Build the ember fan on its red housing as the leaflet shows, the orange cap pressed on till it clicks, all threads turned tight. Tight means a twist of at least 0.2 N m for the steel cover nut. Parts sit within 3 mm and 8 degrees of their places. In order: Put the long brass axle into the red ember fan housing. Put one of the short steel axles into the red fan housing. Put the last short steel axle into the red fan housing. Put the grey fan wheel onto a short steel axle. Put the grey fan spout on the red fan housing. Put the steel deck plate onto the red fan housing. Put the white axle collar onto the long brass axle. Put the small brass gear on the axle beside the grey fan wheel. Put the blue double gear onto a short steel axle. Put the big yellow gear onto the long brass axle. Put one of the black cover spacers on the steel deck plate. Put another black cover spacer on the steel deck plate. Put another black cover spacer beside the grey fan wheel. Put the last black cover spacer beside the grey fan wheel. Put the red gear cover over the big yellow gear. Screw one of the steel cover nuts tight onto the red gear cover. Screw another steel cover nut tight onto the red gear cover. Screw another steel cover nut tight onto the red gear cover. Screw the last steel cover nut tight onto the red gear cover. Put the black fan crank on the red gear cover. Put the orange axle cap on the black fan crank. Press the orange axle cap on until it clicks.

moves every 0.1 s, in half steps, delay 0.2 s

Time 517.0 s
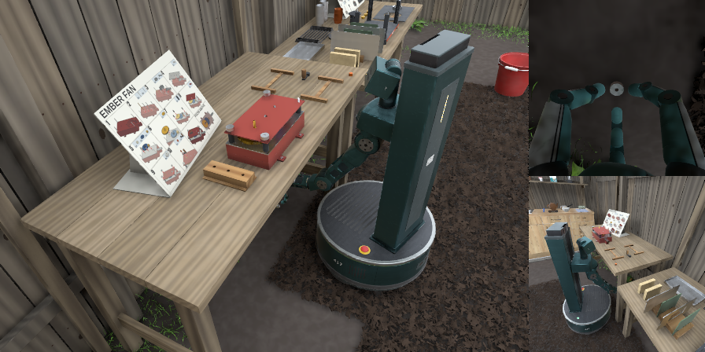C538 R489872647500600500533500406041t500471652i525514652m475514652e548791599

R498524500500500502500
R500512500
hold
hold
hold
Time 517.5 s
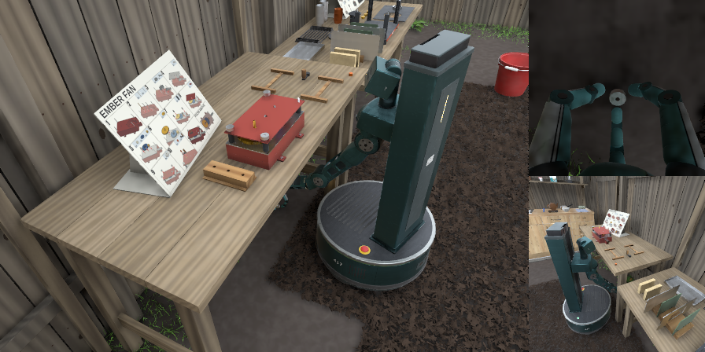C538 R489878647500600500533500406041t500471652i525514652m475514652e545788601

Rt500505500i496498500m504498500
hold
Rt500505500m504498500
Rt500505500i496498500m504498500
Rt500505500i496498500m504498500
Rt500505500m504498500
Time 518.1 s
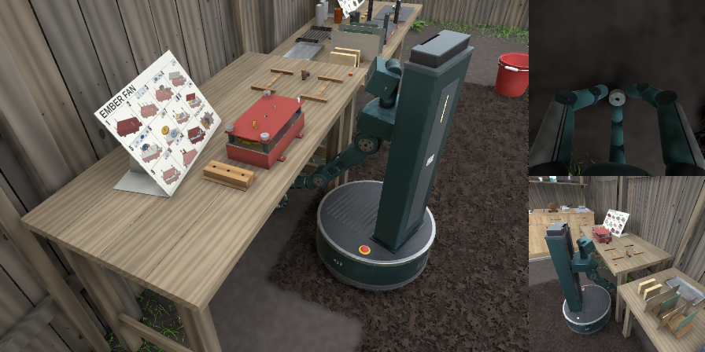C538 R489878647500600500533500406031t500477652i521512652m479512652e545788601

Rt500505500i496498500m504498500
Rt500505500i496498500m504498500
Rt500501500i499500500m501500500
Rt500505498i494497497m507496497
Rt500510495i488493493m513493493
Rt500513493i484491491m517490490
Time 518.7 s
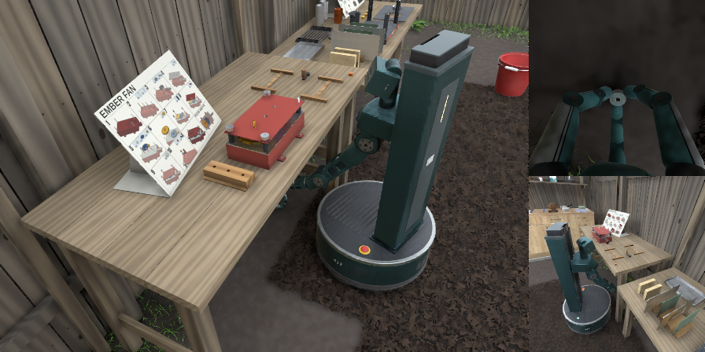C538 R489878647500600500533500406022t500482653i517510653m483510653e545788601

hold
hold
R500494500
R500486500
R500478498
